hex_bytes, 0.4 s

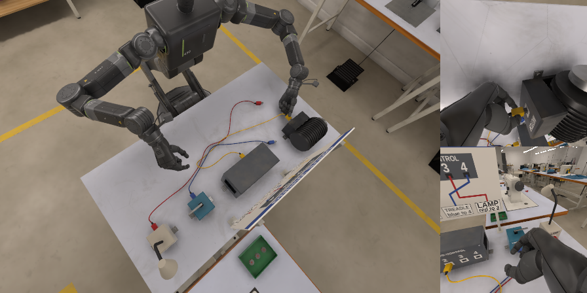R -64 735 225, 61 79 8, 13 -1 -99, 12, tips 15 28 125, 15 66 126, 7 44 74, -10 40 66, -22 39 60. L 433 877 527, -23 3 -97, 3 -100 -4, 3, tips 15 -35 124, 16 -59 125, 7 -45 63, -10 -43 56, -22 -41 51. Base. Camera 928, 8 93 36, 100 -9 0

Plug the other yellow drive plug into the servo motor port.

800800800800800800DF780080080080080080080080080080080080080080080083B80E8327F28107EBFFF82D6FF76683C90474C800800800800800800800800800800800800
